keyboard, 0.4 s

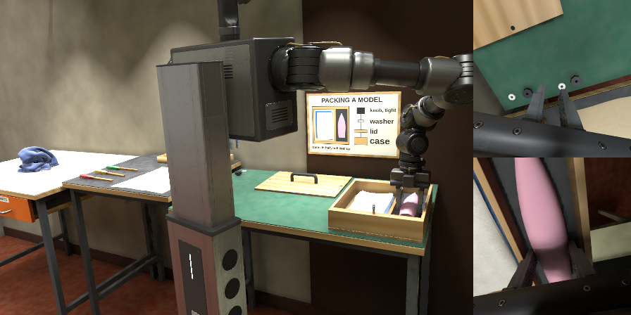R 514 482 1165, -3 100 -5, 86 0 -51, 49. L -35 361 1731, 0 100 0, -88 0 -47, 22. Base. Camera 535, -2 23 97, 100 7 0

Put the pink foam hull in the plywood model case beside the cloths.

R> f3 x4
